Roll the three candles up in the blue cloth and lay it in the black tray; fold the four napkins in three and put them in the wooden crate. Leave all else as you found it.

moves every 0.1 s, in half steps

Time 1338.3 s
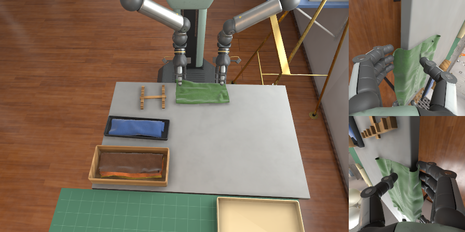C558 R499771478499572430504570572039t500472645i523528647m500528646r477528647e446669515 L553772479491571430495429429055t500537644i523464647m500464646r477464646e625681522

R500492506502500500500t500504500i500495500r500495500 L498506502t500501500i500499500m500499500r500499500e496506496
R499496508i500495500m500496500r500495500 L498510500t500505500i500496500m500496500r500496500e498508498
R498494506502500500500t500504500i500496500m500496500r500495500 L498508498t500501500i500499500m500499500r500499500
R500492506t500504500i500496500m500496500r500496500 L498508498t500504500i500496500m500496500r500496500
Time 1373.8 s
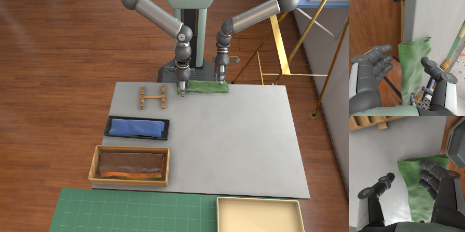C558 R502767463499599483507517598053t500464645i523535647m500534646r477535647e447668515 L552773480492570429495429430061t500540645i523461647m500461647r477461647e623681521

L497502486
L497500486502500500500
L497498486
L497498486
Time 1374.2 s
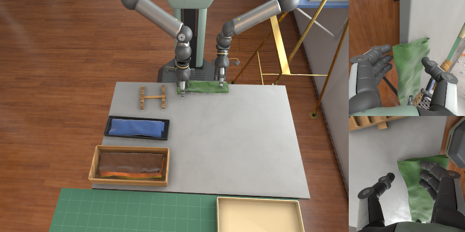C558 R502767463499599483507517598053t500464645i523535647m500534646r477535647e447668515 L552774476492571430495430429063t500541645i523460647m500460647r477460647e624681521

L497498488
L498496494t500498500i500502500m500502500r500502500
L498494500i500501500m500501500r500501500
L498492504t500493500i500503500m500503500r500503500
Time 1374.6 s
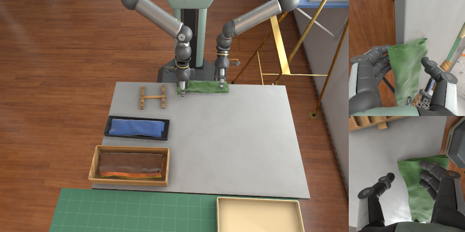C558 R502767463499599483507517598053t500464645i523535647m500534646r477535647e447668515 L552773475492571430495430429061t500540645i523461647m500461647r477461647e624681521

Rr500500499 L499490508t500497500e496490498
L499490508t500495500i500505500m500505500r500505500
L499492508t500495500i500505500m500505500r500505500
Rr500500501 L499492508t500495500i500505500m500505500r500505500
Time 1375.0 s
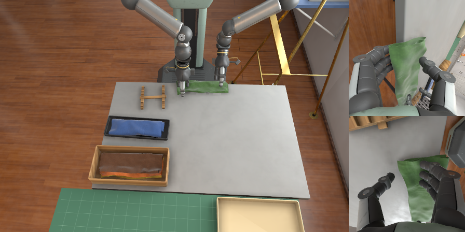C558 R502768463499599483507517598053t500464645i523534647m500534646r477534646e447667515 L552772476492571430495430429051t500535645i523466647m500466647r477466647e623679521

Rr500500501 L499492508502500500500t500495500i500505500m500505500r500505500
L499492508t500494500i500505500m500506500r500505500
L499490508504500500500t500494500i500505500m500506500r500505500
L498490506t500494500i500505500m500506500r500505500
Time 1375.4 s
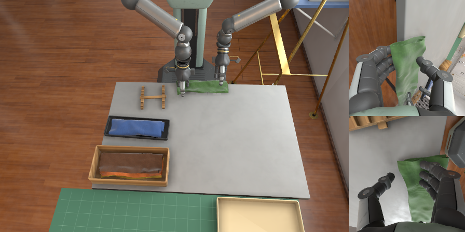C558 R502768463499599483507517598053t500464645i523535647m500534646r477534647e447667515 L552770477492572431495431428040t500529645i523471647m500471647r477470647e623678521

L498492504504500500500t500494500i500505500m500506500r500505500
L498492504t500494500i500505500m500506500r500505500
L498492504502500500500i500505500r500505500
L498494504502500500500t500498500i500501500m500502500r500501500
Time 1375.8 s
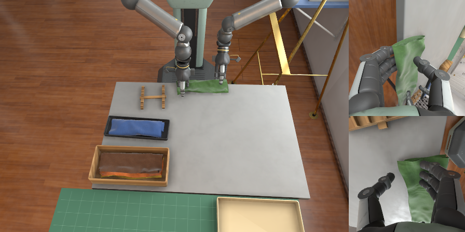C558 R502767463499599483506517598053t500464645i523535647m500534646r477534647e447667515 L552769478491574433495433426027t500523645i523477647m500478647r477477647e623677521

Lt500493498i500503499m500504499r500504499
Lt500499500i500502500m500501500r500503500
Li500502500r500502500
Lt500502500
Rr500501500 Lt500499500i500501500m500502500r500501500
L498500504t500495500i500504500m500506500r500505500
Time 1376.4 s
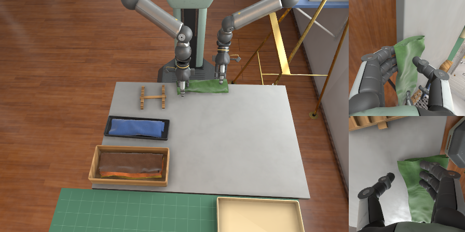C558 R502768463499599483506517598053t500464645i523535647m500534646r477534647e447667515 L552769478491574433495433426022t500521645i523479646m500481647r477480647e623676521

Li500505500
Lt500495500m500506500r500505500
Lt500495500i500505500m500506500r500505500
Lt500495500i500505500m500506500r500505500
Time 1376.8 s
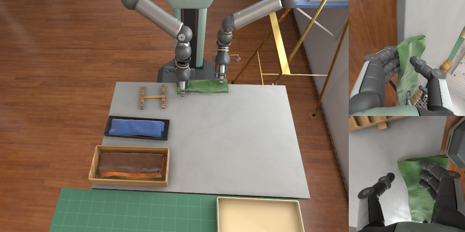C558 R502768463499599483507517598053t500464645i523535647m500534646r477535647e447667515 L552769478491574433495433426009t500515645i523485647m500488647r477486647e623676521

Lt500495500i500505500m500506500r500505500
Lt500495500i500505500m500506500r500505500
Lt500495500i500505500m500506500r500505500
Lt500495500i500505500m500501499r500505500
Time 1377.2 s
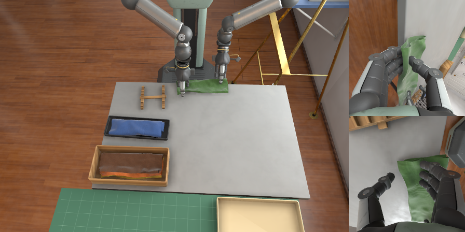C558 R502767463499599483507517598053t500464645i523534647m500534646r477535647e447667515 L552769479491574434495433426000t500510645i523491647m500492648r477491647e623676521

Lt500495500i500505500r500505500
Lt500494500i500505500r500505500
Lt500494500i500505500r500506500
Lt500494500i500505500
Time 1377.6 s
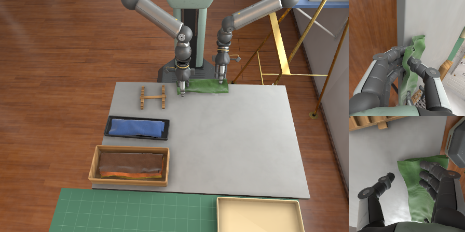C558 R502768463499599484507517598053t500464645i523535647m500534646r477535647e447667515 L552769478491574433495433426000t500506646i523496647m500488648r477497647e623676521

Lt500495498i500502499m500506498r500503499
Lt500488494i500505497m500511496r500506497
Lt500483490i500508496m500515495r500509495
Lt500482490
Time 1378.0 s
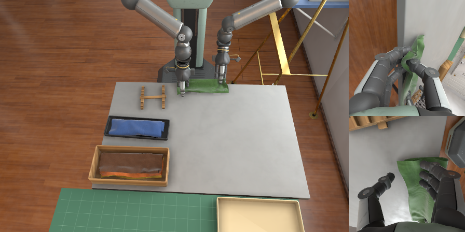C558 R502767463499599483507517598053t500464645i523535647m500534646r477535647e447667515 L552769478491574433495433426000t500504645i523502644m500487649r477501645e623676521

Lm500516494
R498502502
L500498504
hold
L498498504
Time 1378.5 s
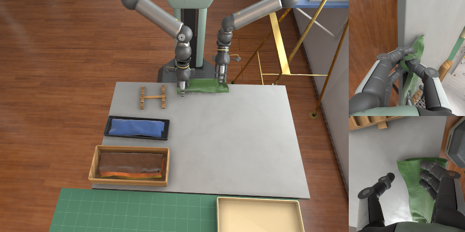C558 R502767463499599483507517598053t500464645i523535647m500534646r477535647e447668515 L552769479491574433495433426000t500503645i523505643m500486649r477501645e624676521

L498498504
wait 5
Rr500500501
hold
hold
R498502502
R500502502r500501500
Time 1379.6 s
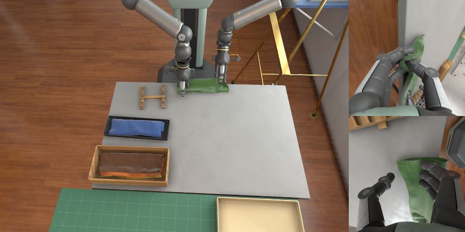C558 R502767463499599484507517598053t500464645i523535647m500534646r477534647e447667515 L552769479492574433495433426000t500503645i523505643m500486649r477502645e623676521

R502502504
R504502506
R504502506i500501500
R504502506
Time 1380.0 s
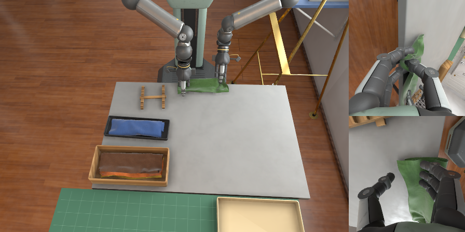C558 R503767463499599483507517598053t500464645i523535647m500534646r477534647e448668515 L552769479492574433495433426000t500503645i523505643m500486649r477503644e623676521

R504502506
R504502506r500502500
Lr500503499
hold
Rr500502500
hold
Ri500501501
Rr500502500
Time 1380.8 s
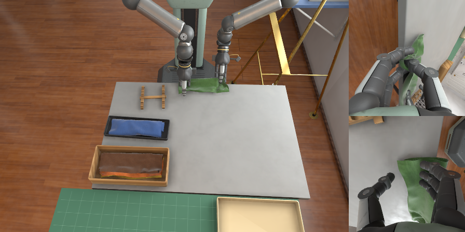C558 R504768464499599483507517598053t500464645i523534647m500534646r477534646e449668515 L552769479492574433495433426000t500502644i523505643m500485649r477505644e623676521

R500500504
Rr500502500
R500502504
hold
R498502504
R498502504i500502500
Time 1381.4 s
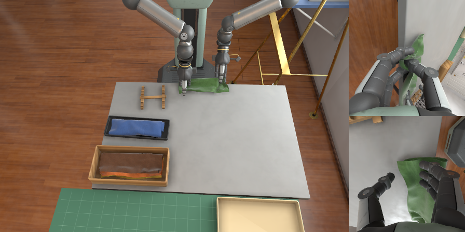C558 R504768465499599483506517598053t500464645i523533647m500534646r477535646e449668515 L552769479492574433495433426000t500502644i523505643m500485649r477505644e623676521

Rr500501500
Ri500503500
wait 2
R498498502498500500500r500500501
R498494504
R498490504498500500500
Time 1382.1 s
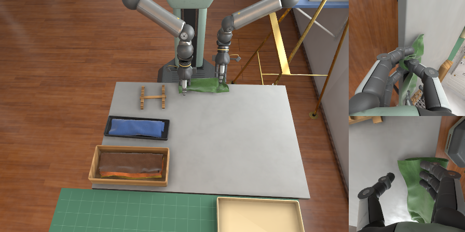C558 R504767465499599483506517598053t500464645i523535647m500534646r477535647e448667515 L552769479491574433495433426000t500502644i523505643m500485649r477505644e623676521

R498484502496500500500 L498498504
R498482502i500499500
R498480506496500498500r500499499
R499480510492498497500
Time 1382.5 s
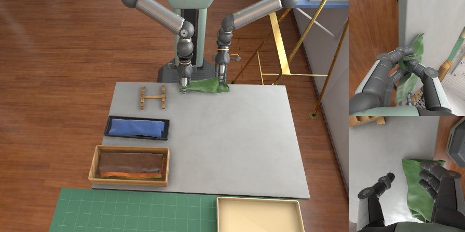C558 R504764465499598480506520598053t500464645i523536647m500535646r477535647e447665516 L552769479492574433495433426000t500501644i523505643m500485649r477506643e623676521

R499480518486498497500i500499500
R502484526482500497500 L498498502
R504486534480500497500
R503490540480498499500
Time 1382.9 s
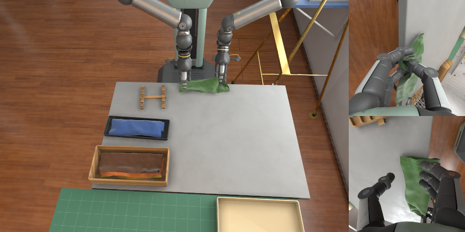C558 R505760470501595468506532595053t500464645i523535647m500535646r477534646e441662518 L552769479491574433495433426000t500501644i523505643m500485649r477506643e623677521

R501494542480498501500
R501498544480500501500
R501498544480500501500
R501502540478500501500
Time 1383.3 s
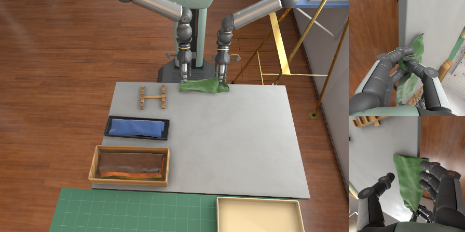C558 R505760477501590456506544590053t500464645i523535647m500535646r477534646e441660518 L552769479492574433495433426000t500501644i523505643m500485649r477506643e623677521

R500506536478500501500t500499500r500501500
R500516528478500501500
R499526520478502501500t500498500i500501500m500501500e546512491
R499530512478502501500r500501500
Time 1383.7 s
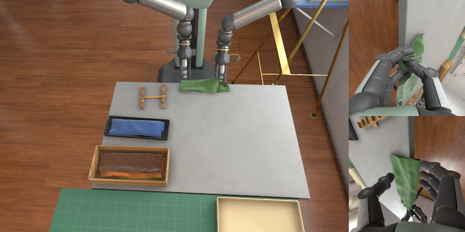C558 R505763484500580440505560580053t500464645i523535647m500535646r477535646e448661517 L552769479492574433495433426000t500501644i523505643m500485649r477506643e623677521

R501528508480500501500m500502500r500502500
R500526502486498501500i500501500
R498524498492500501500t500498500i500502500
R496522496494500500500m500501500
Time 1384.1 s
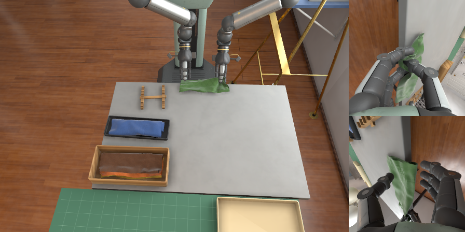C558 R506769484499573432505568573056t500462645i523536647m500536646r477536646e456666515 L552769479491574433495433426000t500501644i523505643m500485649r477506643e623677521

R498520496494500500500m500501500r500501500
R500516496494500500500
R500512498m500501500
hold
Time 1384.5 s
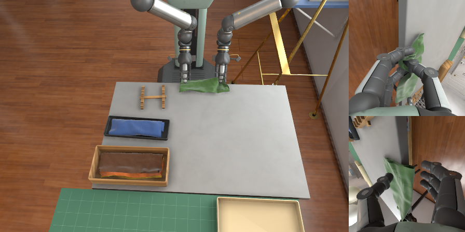C558 R506773483499571429505571570058t500461645i523537647m500537646r477537646e458670514 L552769479491574433495433426000t500501644i523505643m500485649r477506643e623677521

hold
hold
R498498500
R500498496t500501500i500499500m500499500
